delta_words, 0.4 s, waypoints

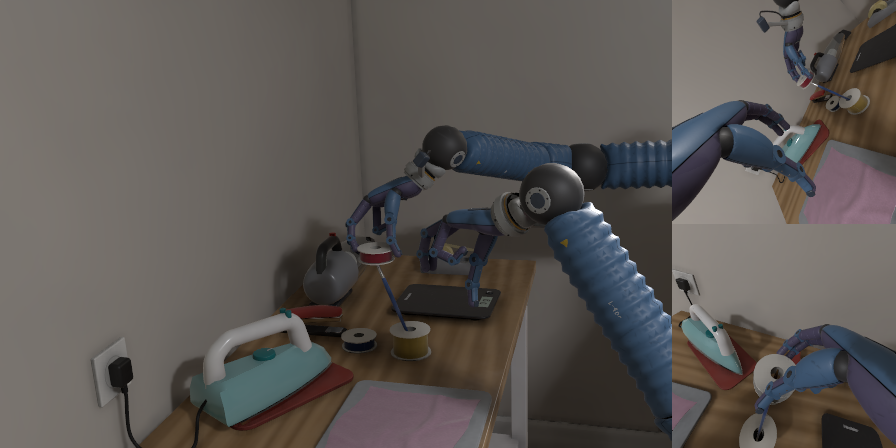R 49 469 1460, -23 87 -44, -88 1 48, 72, tips 15 -2 142, 24 85 142, 6 86 142, -9 35 58. L 154 442 1181, -38 91 14, 57 36 -74, 86, tips 15 9 141, 24 -92 142, 7 -92 142, -9 -31 70. Camera 684, -2 27 96, 100 7 0

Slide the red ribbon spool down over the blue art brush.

R right 55 down 70 near 19 close 14t501510503i500494499m500493499r500501499 L right 0 open 1t500499500i500501500m500500500r500500500
